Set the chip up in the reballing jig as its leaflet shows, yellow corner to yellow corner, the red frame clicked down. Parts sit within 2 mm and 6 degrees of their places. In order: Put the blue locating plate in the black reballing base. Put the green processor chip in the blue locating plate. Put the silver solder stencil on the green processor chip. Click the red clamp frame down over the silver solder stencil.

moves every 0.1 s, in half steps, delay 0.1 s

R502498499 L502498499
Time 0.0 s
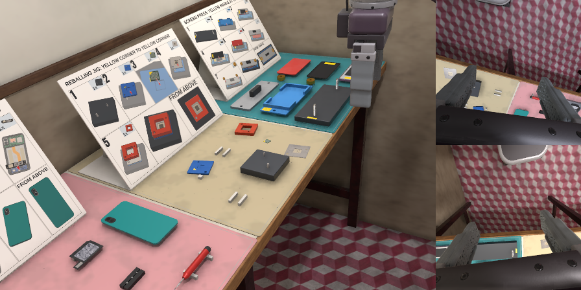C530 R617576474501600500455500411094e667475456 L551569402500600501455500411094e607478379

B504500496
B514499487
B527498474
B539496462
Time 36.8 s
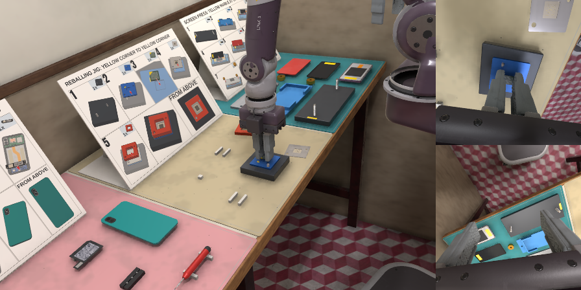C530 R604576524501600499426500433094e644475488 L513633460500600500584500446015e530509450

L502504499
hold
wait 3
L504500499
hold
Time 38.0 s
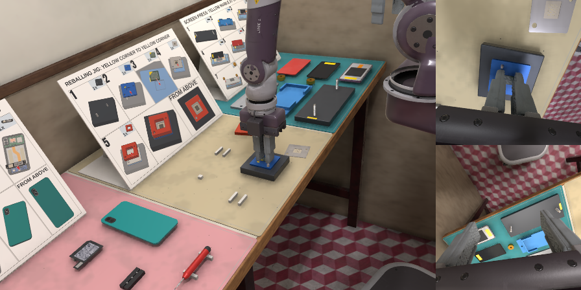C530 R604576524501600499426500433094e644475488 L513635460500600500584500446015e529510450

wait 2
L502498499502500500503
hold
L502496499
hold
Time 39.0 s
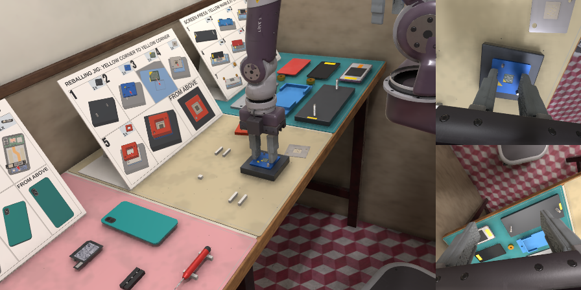C530 R604576524501600499426500433094e644475488 L513634460500600500584500446034e530510450

hold
hold
L502492500
L504484501500502500503
L509472504500512502500
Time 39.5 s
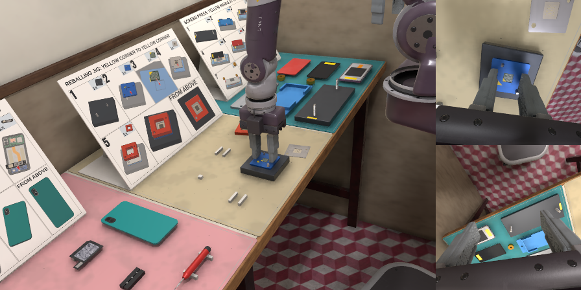C530 R604576524501600499426500433094e644475488 L513633460500600500584500446034e530509449

L518464511500524502510
L534470521500546500500
L548484530500566498509
L553496535500578498500
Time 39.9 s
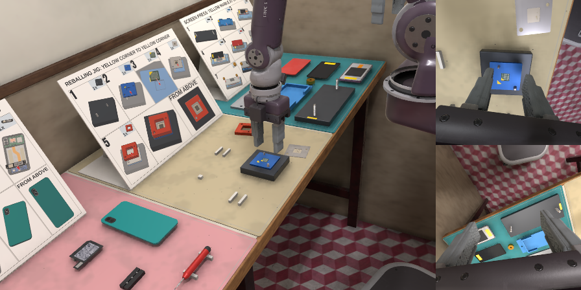C530 R604576524501600499426500433094e644475488 L517627463499600500572501431045e535503450

L553502535500582500507
L553510535500584500500
L552516533500582498500
L543524527500580498500
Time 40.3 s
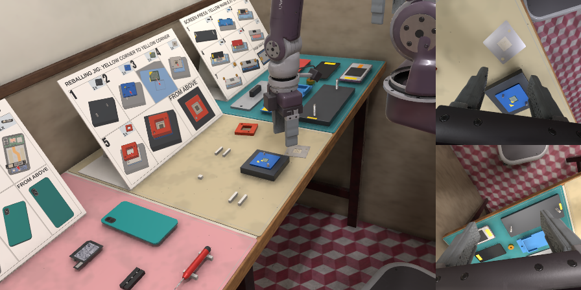C530 R604576524501600499426500433094e644475488 L529627471499600500520500402061e542503457

L532528520500574498500
L520524511500556500500
L510518502500536500500
L504508499500518500500
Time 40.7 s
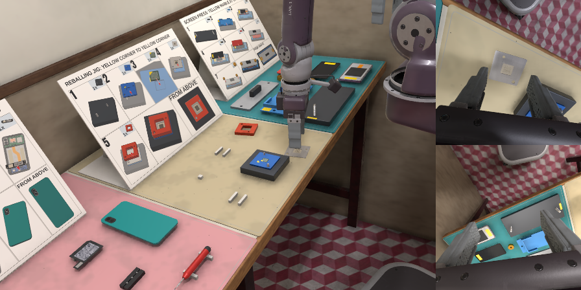C530 R604576524501600499426500433094e644475488 L536633476499600500467499406061e545508464

hold
hold
hold
hold
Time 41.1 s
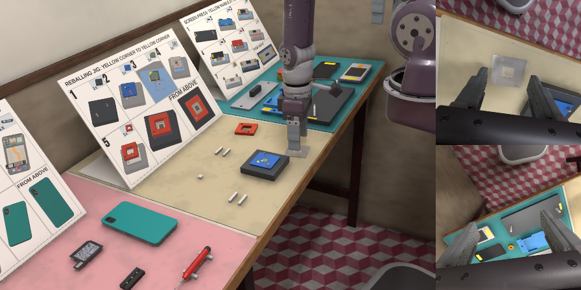C530 R604576524501600499426500433094e644475488 L536634476499600499460499409061e545509465

hold
L499500498
hold
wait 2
L502514500
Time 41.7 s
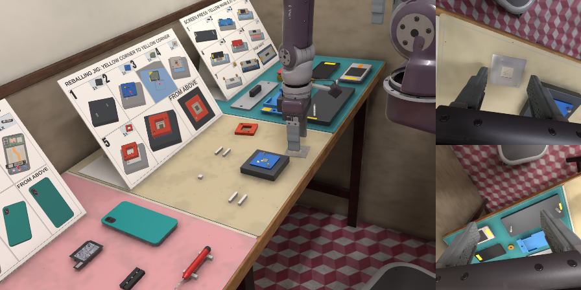C530 R604576524501600499426500433094e644475488 L536634476500600499460499408061e544509464

L501530502502500499500
L500528502
Re500500502 L500518500e498520501
L500510498
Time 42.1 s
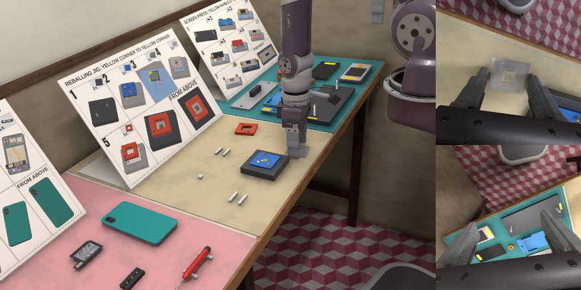C530 R604576524501600499426500433094e644475488 L535640476500600500460500408061e542513467

L502504499
hold
hold
L500498498500500500495
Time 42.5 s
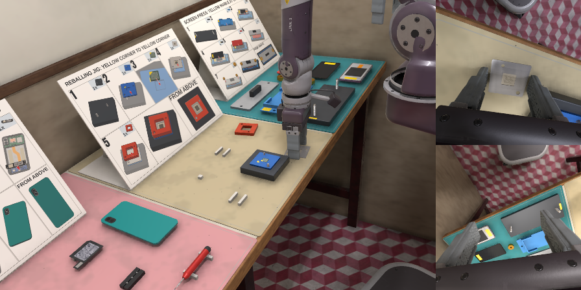C530 R604576524501600499426500433094e644475488 L536641476500600500460500408061e543515466

hold
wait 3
L500502500
L500504500
L500504498
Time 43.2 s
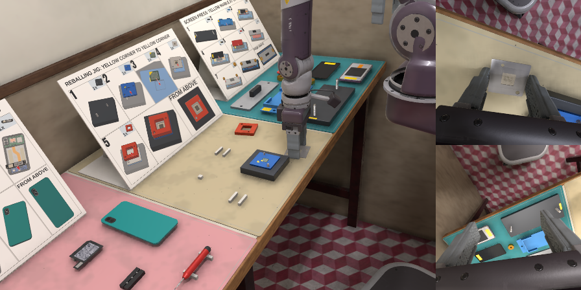C530 R604576524501600499426500433094e644475488 L535641476500600500460500408056e543515466

hold
hold
L502504499500500500495
hold
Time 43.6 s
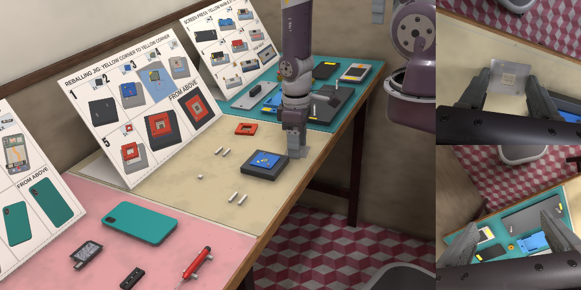C530 R605576524501600499426500433094e644475488 L535641476500600500460500408056e542515466

L500506498
hold
hold
hold
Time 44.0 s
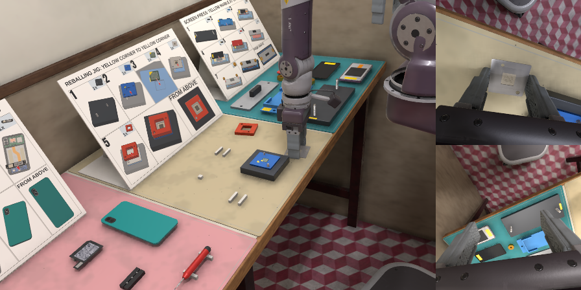C530 R605576524501600499426500433094e644475488 L535641476500600501460500408055e542515467

L502498499
L500488498500498500500
L498468500500488500500e510474484
L497450495500474500500e514458475
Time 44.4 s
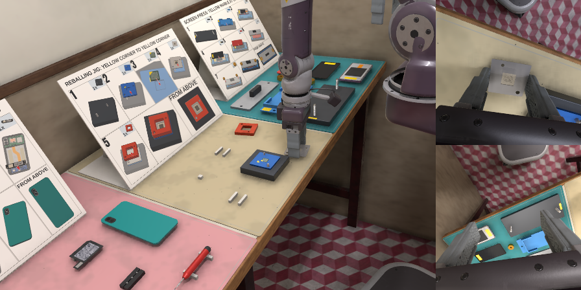C530 R604576524501600499426500433094e644475488 L535639476500600501462500408055e543514466

L485444484498452500500e508454465
L469448476498434500500e498458458
L455464466500424500500e483472459
L446482460500418500500
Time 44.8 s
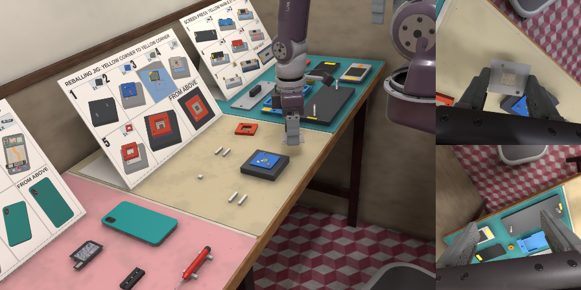C530 R605576524501600499426500433094e644475488 L531628473500600501501501400055e544505459

L442496457498416500500
L442504457498418501500
L448510461500420502500
L458514467500426502500
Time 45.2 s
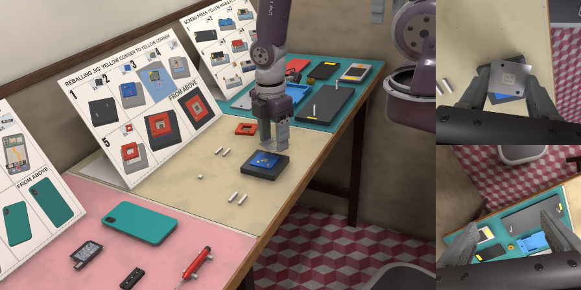C530 R604576524501600499426500433094e644475489 L518627464501600501559500419055e537504451

L472516479498444501500
L486514488498464501500
L497508497500482502500
L502502499
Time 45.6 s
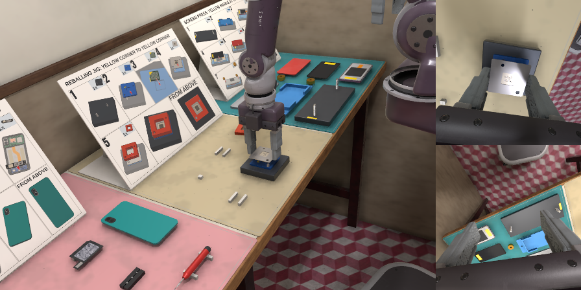C530 R604576524501600499426500433094e644475489 L513631460500600500584500446055e532507448

hold
hold
L500502500
L502506500
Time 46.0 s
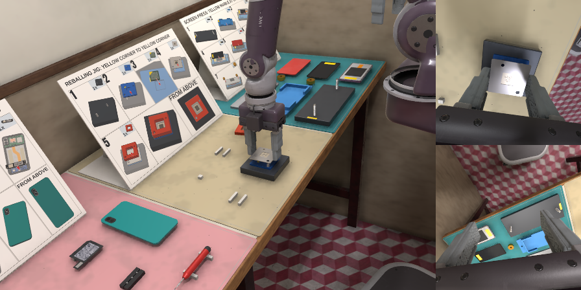C530 R604576524501600499426500433094e644475489 L513631460500600500585500447055e532508448

L502510500
L502510500
L502510499
L500508498500502500514
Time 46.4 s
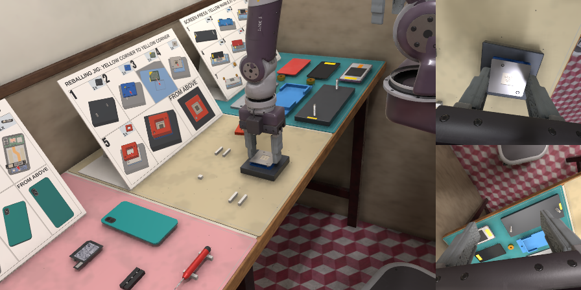C530 R604576524501600499426500433094e644475489 L513633460500600500585500447055e531510449

L500504500500500500508
hold
L502498499
hold
hold
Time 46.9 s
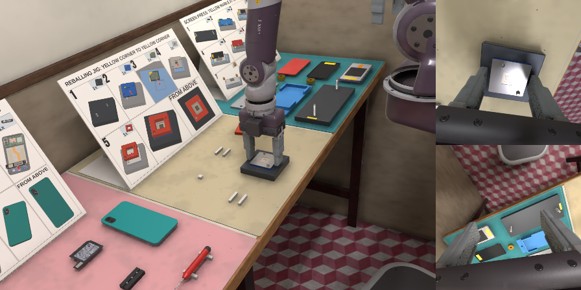C530 R604576524501600499426500433094e644475489 L513635460500600500585500447063e530511449

hold
L502484500
L501470506
L495462536500498500500
L490462568500496500504
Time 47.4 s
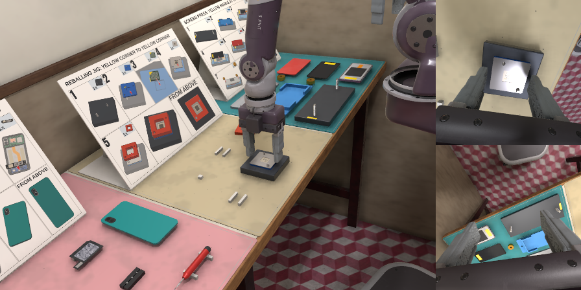C530 R604576524501600499426500433094e644475489 L513631461500600500585500447063e532508449

L484474599500490500500
L484490619500484500500
L481502629500482500500
L479508629502482500500
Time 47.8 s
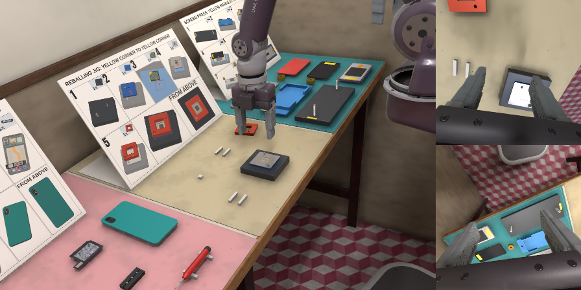C530 R604576524501600499426500433094e644475489 L510626481500600499588500453067e535508458

L483516613502482500500
L488524592502484500503
L492528558502488500500
L495526528504492501497
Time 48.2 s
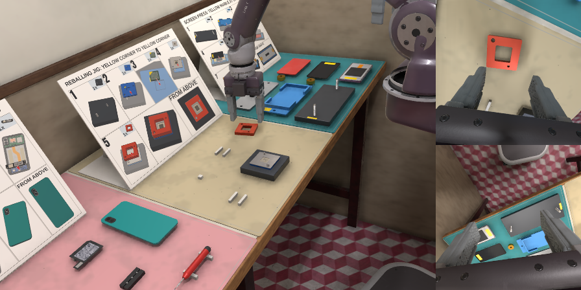C530 R604576524501600499426500433094e644475488 L506629505501600499594499465069e535520471

L498516508
L500506500
hold
hold
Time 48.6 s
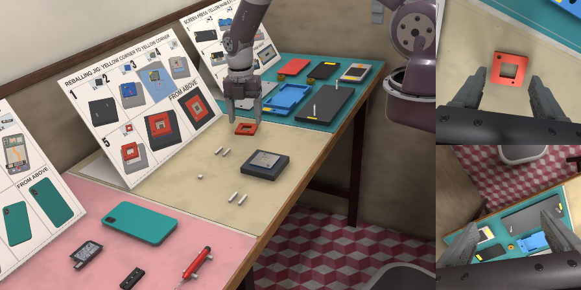C530 R604576524501600499426500433094e644475488 L505633509500600500595500468066e535525473

hold
hold
L503512503
L503526505
L501524502
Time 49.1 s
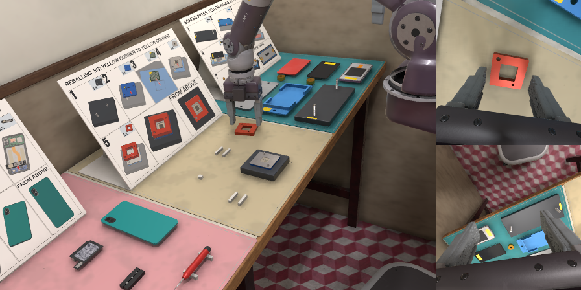C530 R604576524501600499426500433094e644475488 L506635510500600500595500468066e535526473

L502518500500500502500
L502512499
L500508498
L500502498
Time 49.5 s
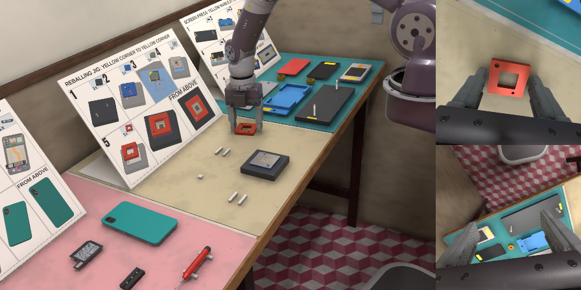C530 R604576524501600499426500433094e644475488 L506639510500600500595500468066e534529475

hold
L500498498500500500479
hold
L502498499
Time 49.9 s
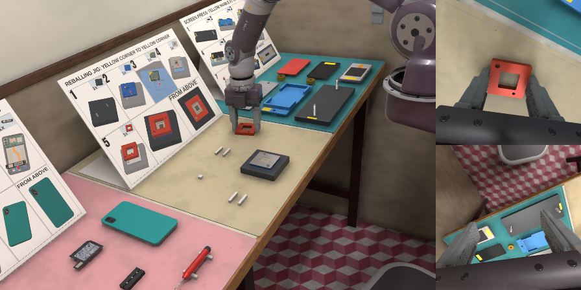C530 R604576524501600499426500433094e644475488 L505640510500600500595500468055e534530475

hold
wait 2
L500492500
L500484498500502500500
L500472498500514500500
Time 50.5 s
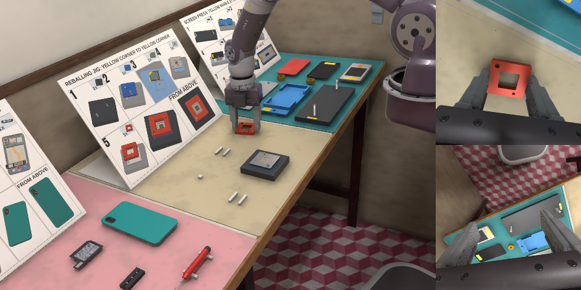C530 R604576524501600499426500433094e644475488 L505639510500600500595500468055e534530475

L501462494500530500500
L504456484500552500500
L507456473500574498500
L507462461499588498500
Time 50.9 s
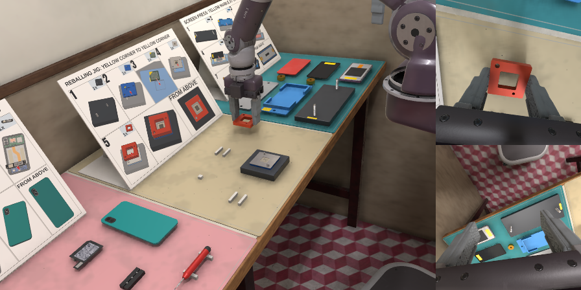C530 R604576524501600499426500433094e644475488 L506631508499600501581501441055e536523473

L510472451498592500500
L509484447498592500500
L509490445499594498500
L509494445499594498500
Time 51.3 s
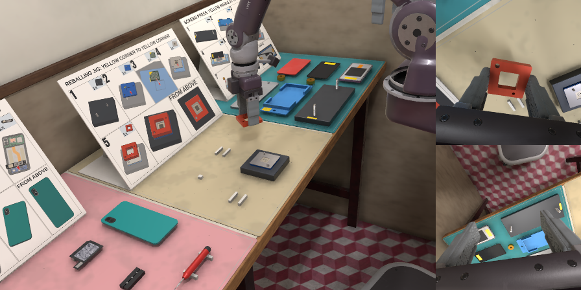C530 R604576524501600499426500433094e644475489 L507626498499600500524501403055e536514467

L509496445500592500500
L511498445500592500500
L512498443498594500500
L509498445498594500500
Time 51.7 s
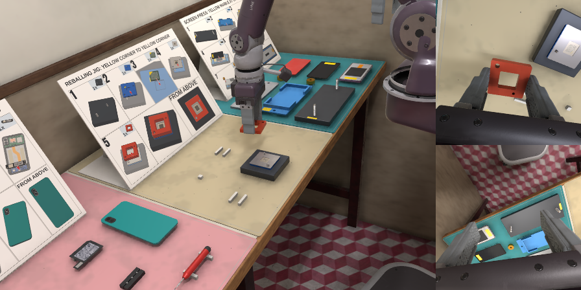C530 R604576524501600499426500433094e644475489 L509626486500600501455501411055e536510461

L509500445498594500500
L509502445498594500500
L511502445500594500500
L511502445500594500500
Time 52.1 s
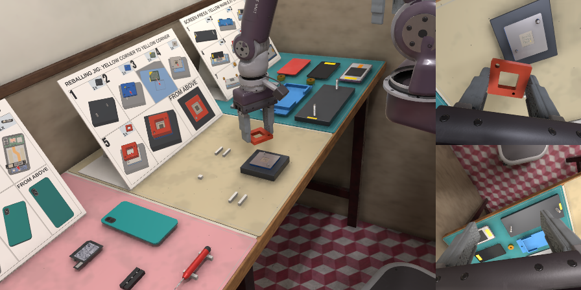C530 R604576524501600499426500433094e644475489 L511626473500600500407500463055e535507455

L511504447498592500500
L509508453498590500500
L507512461500584500500
L504512474500562500500
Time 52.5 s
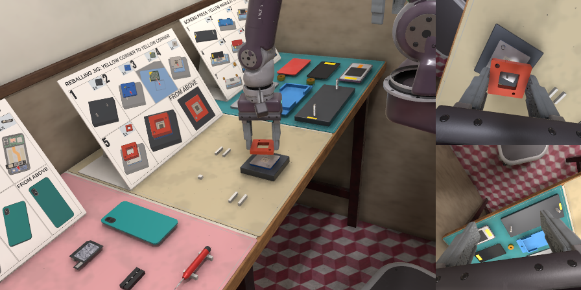C530 R604576524501600499426500433094e644475489 L513628463500600500405500530055e534506450

L503510486500540500500
L503504495500520500500
hold
hold
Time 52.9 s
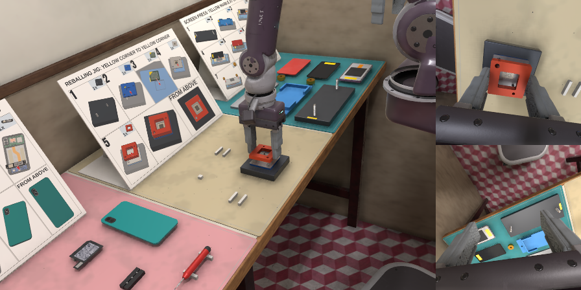C530 R604576524501600499426500433094e644475489 L513630460500600500416500554055e532507448

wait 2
L500502498
L500504498
L500508498
L500508498
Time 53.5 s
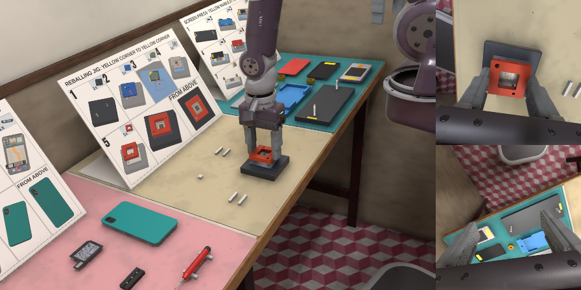C530 R604576524501600499426500433094e644475489 L513631460500600500416500554055e532508448

L500508500
L502508500
L502508499
L500504498
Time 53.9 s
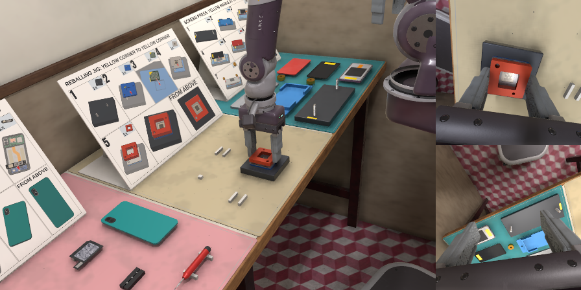C530 R604576524501600499426500433094e644475489 L513633460500600500416500554055e531509449

L500502498
L500504498498500501514
L500504498498500500511
hold
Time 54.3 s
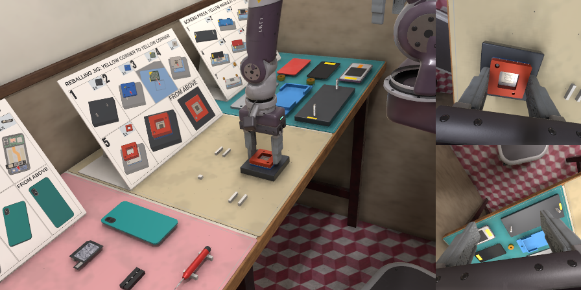C530 R604576524501600499426500433094e644475489 L513634460500600500416499554069e530510449

hold
hold
hold
hold
